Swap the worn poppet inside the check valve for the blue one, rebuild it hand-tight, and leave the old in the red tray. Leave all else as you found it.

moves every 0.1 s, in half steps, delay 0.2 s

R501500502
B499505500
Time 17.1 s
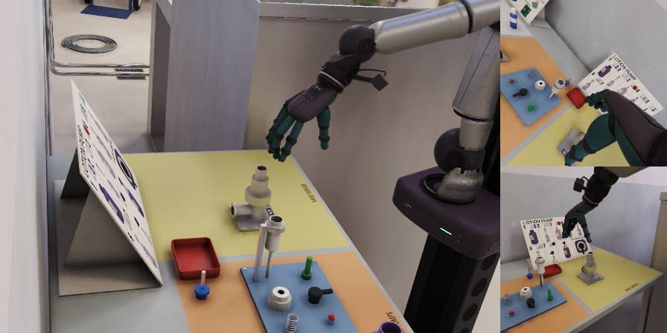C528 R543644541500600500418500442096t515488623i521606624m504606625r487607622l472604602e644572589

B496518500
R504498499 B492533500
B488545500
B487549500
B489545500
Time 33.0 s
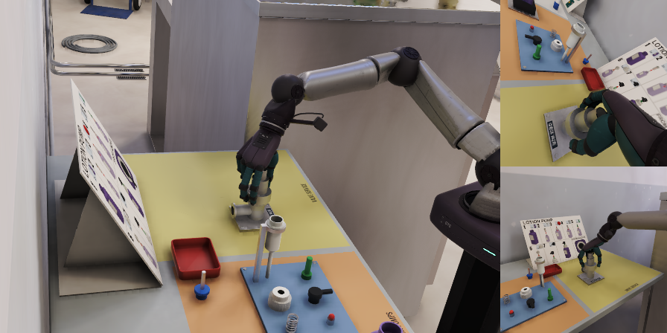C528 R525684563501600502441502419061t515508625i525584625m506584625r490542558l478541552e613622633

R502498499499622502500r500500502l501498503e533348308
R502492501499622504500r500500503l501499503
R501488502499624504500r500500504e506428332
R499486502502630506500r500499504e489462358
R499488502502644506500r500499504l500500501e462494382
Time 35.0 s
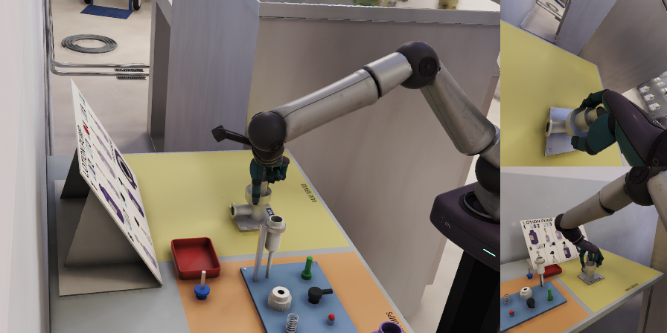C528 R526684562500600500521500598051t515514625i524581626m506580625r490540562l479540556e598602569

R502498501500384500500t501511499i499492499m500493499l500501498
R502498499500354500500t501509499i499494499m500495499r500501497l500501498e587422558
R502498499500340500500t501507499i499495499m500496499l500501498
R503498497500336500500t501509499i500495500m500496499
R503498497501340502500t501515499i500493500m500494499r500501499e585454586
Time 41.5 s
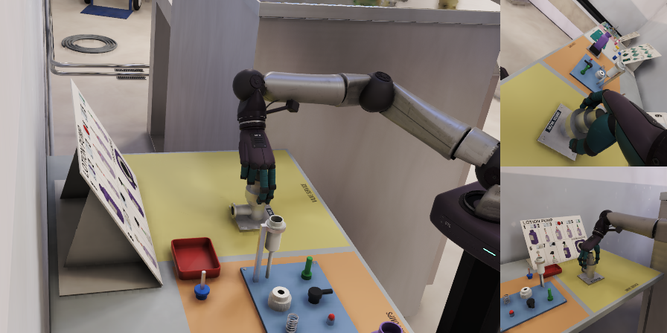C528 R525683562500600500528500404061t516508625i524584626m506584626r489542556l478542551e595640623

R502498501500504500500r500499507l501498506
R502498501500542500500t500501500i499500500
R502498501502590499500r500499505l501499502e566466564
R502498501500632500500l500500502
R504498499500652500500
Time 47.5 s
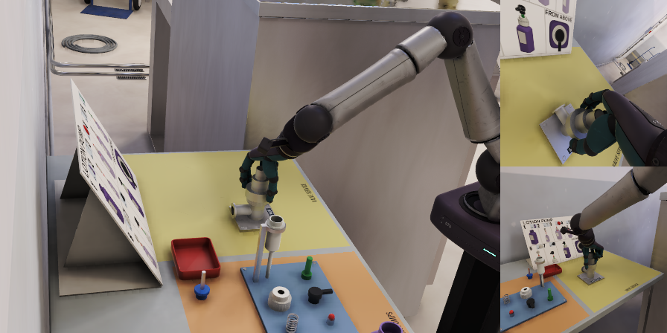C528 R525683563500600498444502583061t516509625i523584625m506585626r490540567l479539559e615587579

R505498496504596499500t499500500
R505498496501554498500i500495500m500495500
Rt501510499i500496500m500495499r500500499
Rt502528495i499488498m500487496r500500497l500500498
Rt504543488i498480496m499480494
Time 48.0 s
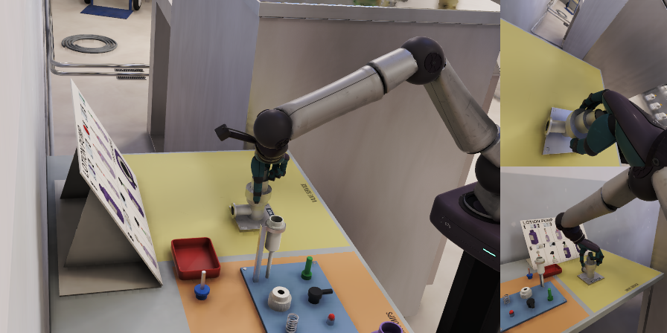C528 R525683563500600500514500599056t515509625i524580626m506581626r490540567l479539559e600599569

Rt503539489r500500497l501500497
Rt502534492r500500497
Rt501527495i498485498m500485497l501501498
R502498501500472500500t500518497i499489499m501489498r500500497l500500498
R502498501501430502500t500513498i499492499m501492498r500500497l500500498
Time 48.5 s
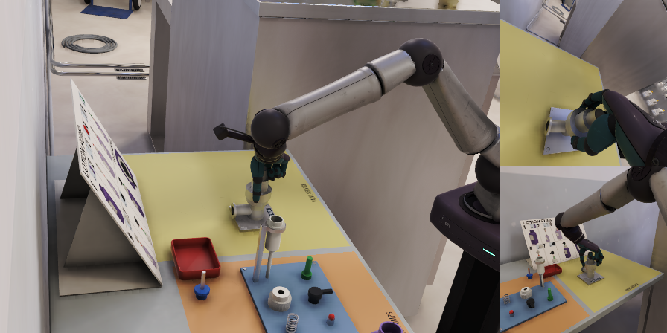C528 R525683562500600500516500599051t515514624i524580625m506580625r491540562l479539556e599600568

R502496501501390502500t499510499i499494500m501494499l500500498e567436539
R502496499501366502500t499507499i499495499m500495499r499500497l500501498
R502496499500356500500r499501498
R504496499500352500500t500514499i499493499m500493499l500501499e586444569
R506496498500354500500t501518498i499491499m500491498r500501499l500501499
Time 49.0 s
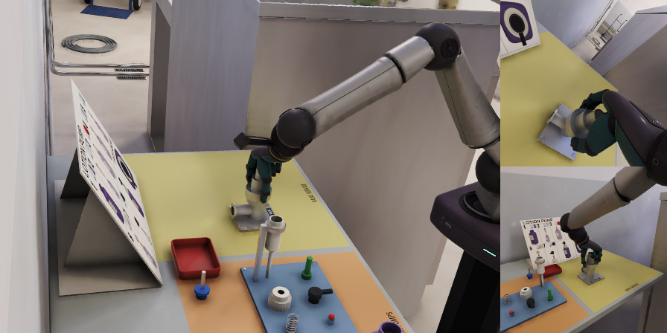C528 R525683563500600500462500592053t514512624i524580625m506580625r490540559l479540553e608592573

R506496498501358502500t501521497i499490499m500490498r500501499
R506496498501364502500r500501499l500501499e544494604
R504496499499372502500t500519497r500501499
R504496499499376502500t500517498r500501499
R502496501499380502500e488596691
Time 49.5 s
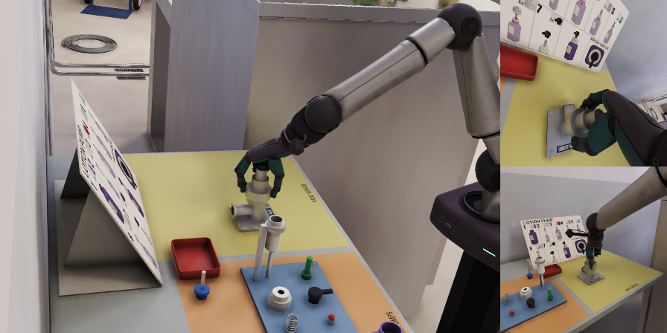C528 R525682562501600500405501530052t515513624i524580625m506580625r490541557l478541552e622584588

R502494501496380501500t502515498m501490498r500501499
R501492502496376501500i500490499
R501492504496370499500
R501492504494380500500i499491499
R503494503494410502500
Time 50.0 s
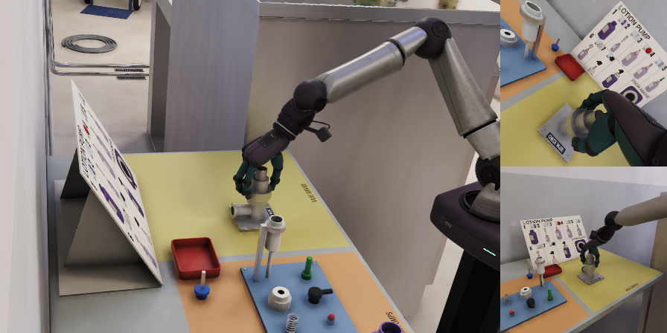C528 R526682562501600502418502442052t513512624i524579625m506580625r490542556l478542551e619602621

R503496503496446501500
R504498501498474501500
hold
hold
hold
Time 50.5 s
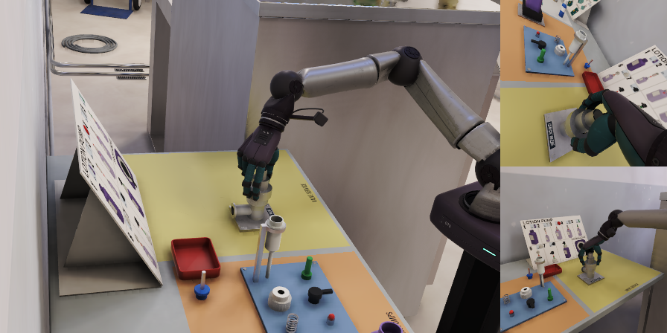C528 R526682562500600500455500411052t515512624i524579625m507579625r490542556l478542551e611625633

hold
R502500499
R502502499t501512499i499494500m500494499
R502504499500498500500t500504500i500498500m500498500
R502500501500496500500t500499500i500501500m500501500
R504490501t500497500i500503500m500503500e496508501
R504482501t500496500i500504500m500504500
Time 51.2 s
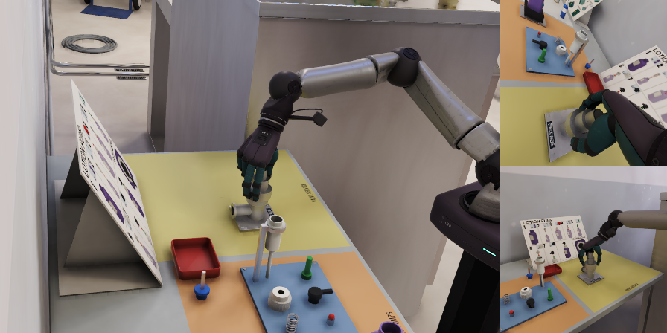C528 R525682562500600500456500410053t515512624i524580626m507580625r490542556l478542551e611625633

R502472499
R502466499t500506500i500495500m500495500r500498510l501497508
R502468499t500506500i499495500m500495500
R504474499m500495500
Rt500505500i500497500m500497500
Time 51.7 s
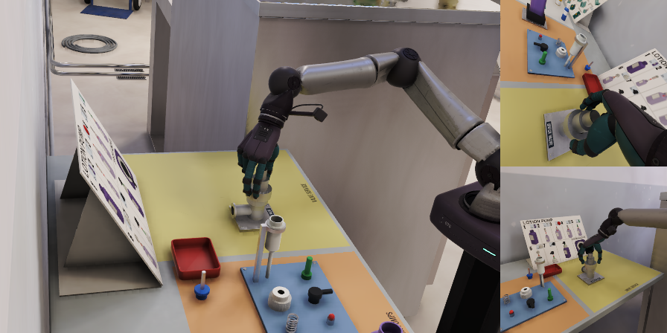C528 R525679563500600500457500410059t515509624i524583625m507583626r490542557l478541552e611626633

Rt501504500i500497500m500497499
Rt501515498i500492499m500492498r500500498l500501499
Rt500507500i500493500m500493500r500500501l500500501
Rt500502500i500498500m500499500r500500501l500500501
Rt501512498i499494499m499495499r500500499l500500499
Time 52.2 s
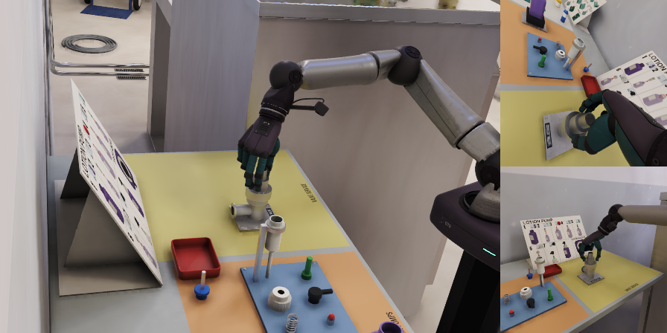C528 R525676563500600500457500410042t515519624i524575625m507575625r490540565l479539559e611624633

Rt503530490i498486496m499487495r500500497
Rt505542482i498477493m499479492l501500497
Rt504539483r500500497l501501497
Rt504539483i497477493m500479492r500500497
Rl500500498
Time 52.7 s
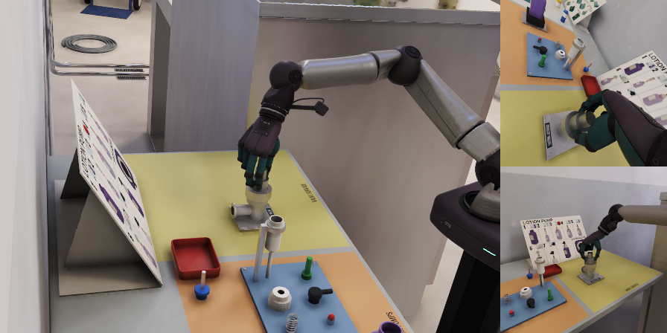C528 R526676563500600500457500410030t515526623i524571625m506571624r490540563l479539558e611624633

Ri497478493r500500497l500500498
Rt504538484i498480494m499482493l500500498
Rt504534486i498482495m499484494r500501497l500501498
R502496499t503531488i498484495m499486495l500501498
R502492499500494500500t503530489r500501498l500501498
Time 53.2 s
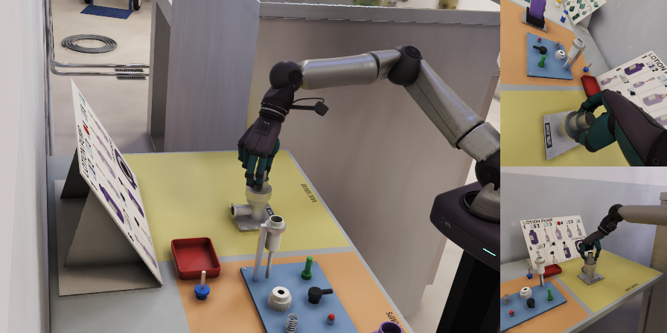C528 R525676563500600500457500410030t515525624i524569625m506570624r490540559l479540554e611624633

R502484499500486500500t503529490i498484496
R502478499500468500500i498485496m500486495r499501499l500501499
R504474499501452502500
R504472499500446500500t503528491r499501499
R504468499500454500500t503529490r500501499
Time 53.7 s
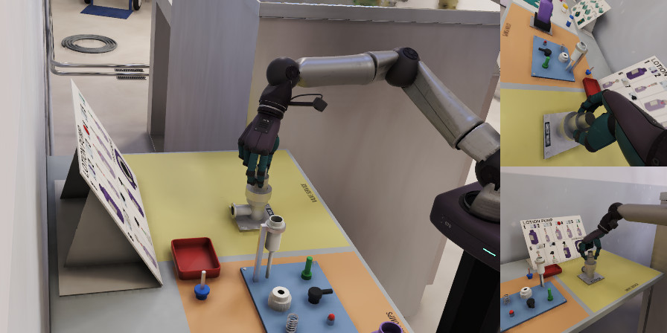C528 R525674563500600500466500406030t515525624i524570625m506570625r490542557l478542551e610625632

R502458499500494500500t503530489i497484495e495492491
R502446499500540500500e533456505
R503430503500578500500t503531488i497483495m499485494e565418511
R503420512500600500500t504533487i498482495m499484494e588388502
R500438537500612500500t504534487e602378492
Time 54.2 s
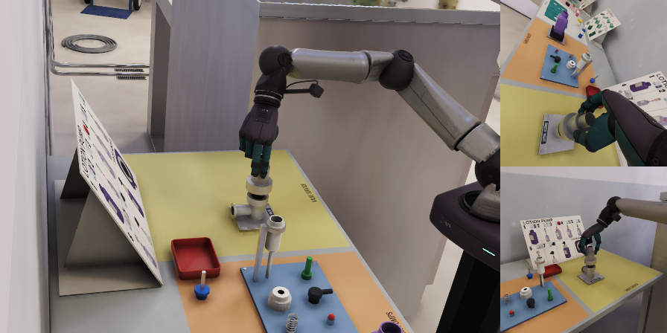C528 R525667563500600500474500403030t515525624i524570625m506570625r490543556l478542551e606626629

R497466563501618502500e606378478
R495502585499622502500e600380457
R495528591499624502500e586380428
R496546588501624502500t503532487e560386398
R495558585501624502500
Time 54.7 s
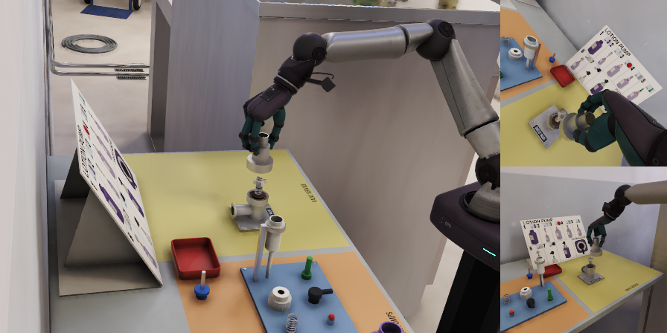C528 R524660572501600500415501448030t515525624i525570625m506570625r490543556l478542551e624604627

R495566576501622502500t503531488
R497572570501620502500e473450375
R498578559501616504500e450480396
R497584547503610503500e431504418
R499584532503594503500e424520438
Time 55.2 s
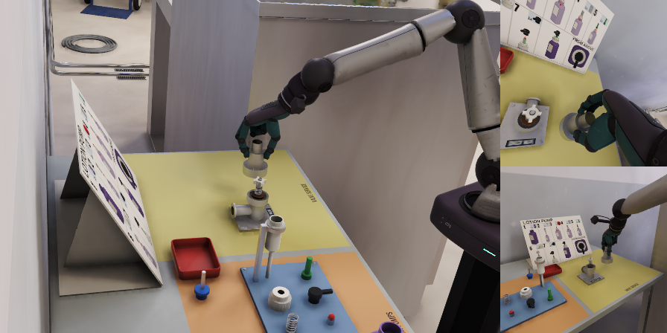C528 R523673587502600499404502527030t515525624i525569625m506570625r490543556l478542551e630586606

R499580517505574503500e427528456
R500566508504546501500e444528472
R502550501t502524492i497487496m500489496e460522484
R502530501502510499500t501508498i499496499m500496499
Rt500499500i500501500m500501500
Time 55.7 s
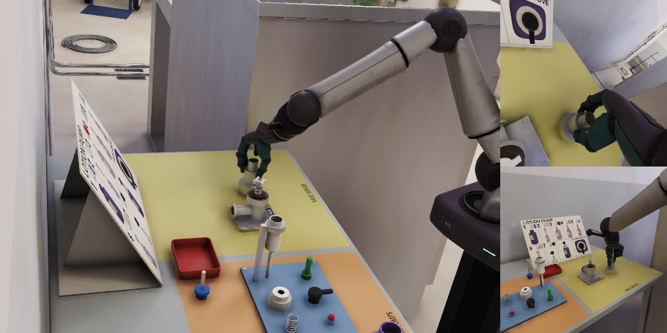C528 R523689593500600500431500573030t515525624i525570625m506570625r490543556l478542551e617589594

Rt500497500i501503500m500503500
Rt500496500i501505500m500505500
Rt500492500i500508500m500509500r500500503l501498502
Ri499505500m500505500r500499504l500499503
Rt500496500r500498507l501498506
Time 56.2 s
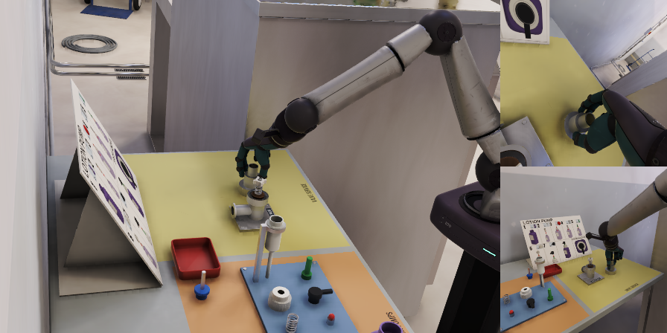C528 R523692593500600500433500575038t515521624i525574625m506574625r490543556l478542551e614590593

R502496499t500495500i499505500m500504500r500499504
R502482499t500489500i500512500m500511500r500501504l500500503
R502462499i500511500r500500502l500500502
R502438499r500500502l500500502
R504422501
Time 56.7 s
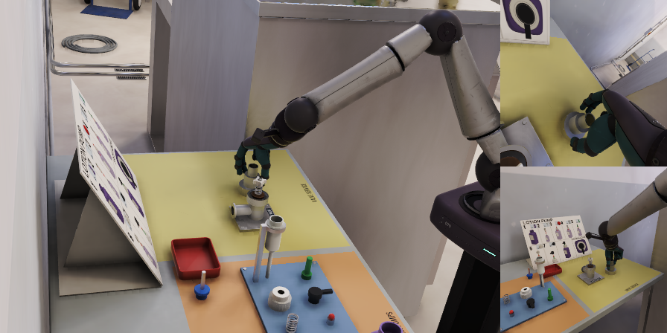C528 R523691593500600500433500574061t515509624i524585626m506585625r490542563l479540557e614590593

R504424501r500499501
R502436501r500499501
R502458499l500499501
Rr500500501
hold
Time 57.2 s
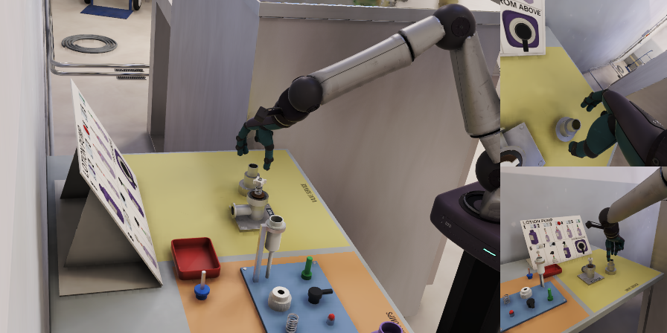C528 R523678593500600500433500575070t515504624i524589625m506589625r490540565l479540559e620586592

hold
R502498499
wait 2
Rt500498500i499503500m500495499
Rt500493501i497508501m499475490
Rt500488500i494513499m499461472
Rt500486499i493513498m500462458
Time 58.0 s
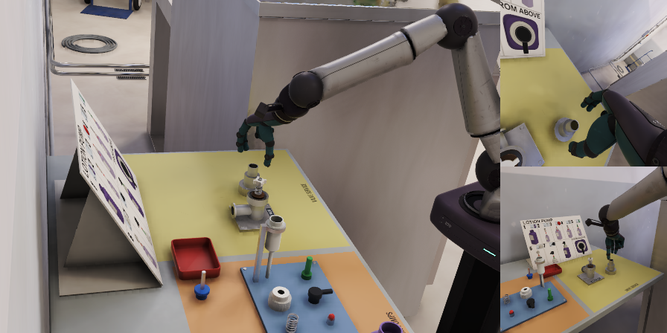C528 R523676593500600500433500575070t515504624i524590625m506588625r490540566l478539560e621586592

Rm500478465
Ri498504499
Ri498500500m501497492
Ri499500500m501500494
R503498497500498500500t500510501i499495501
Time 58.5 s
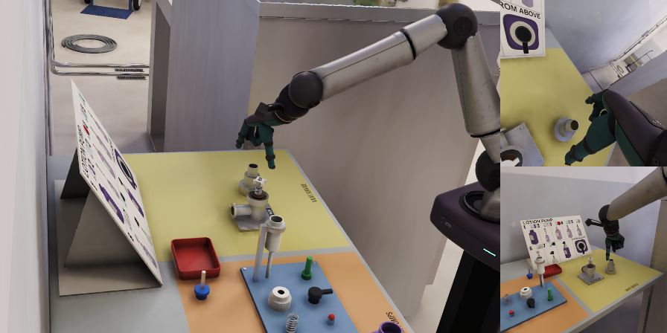C528 R523676593500600500433500575071t515488623i516606624m505544581r490540566l478539560e621586592

R505492480500492500500t500516501i500489501m500501497
R506484457500484500500t500515501i500488501e512494499
R510472424499476502500t500512500i500486500e516490491
R513464399500470500500t500513500i500487500e518486484
R514460382500468500500t500514500i500487500e517486479
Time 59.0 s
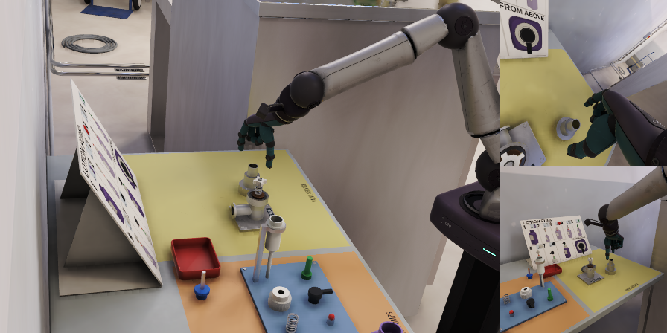C528 R523676591500600500432500573056t515500624i515597625m506544575r490540566l478539560e622585592

R514460375500468500500t500513500i500487500e512488476
R513468392500470500500t500510500i500487500
R510478418500472500500t500503500i500495500l501500499
R507486450500480500500t501517496i502483496m500500497r500500498l501501498
Rt500500499i500499500m501500500r500499500l501500500
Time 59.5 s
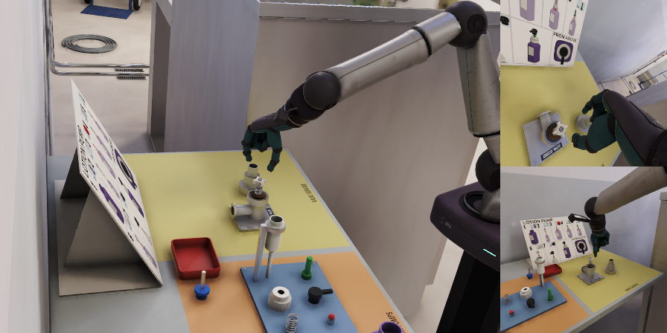C528 R525669569500600500418500557025t515520625i515575625m506544574r490540566l478539560e625583588

Rt501514497i501484497m500500499r500500499l500500499
R503498497498498501500t500494502i499506502m500500502r500500501l500500501
Rt501509498i501492498m500500499r500500499l500500499
Rt499493502i499508502m500500501r500500501l500500501
R502502501t499496501i499504501
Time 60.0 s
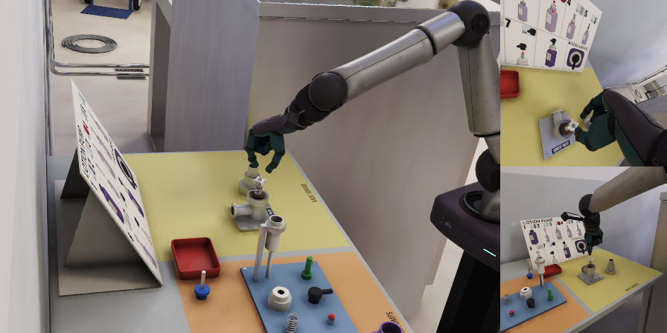C528 R525667562500600501413500549007t516531623i516562624m506543573r490540565l479539559e625582587

R502516501
R502532501
R502542501t500499500
R500542500
R502530499
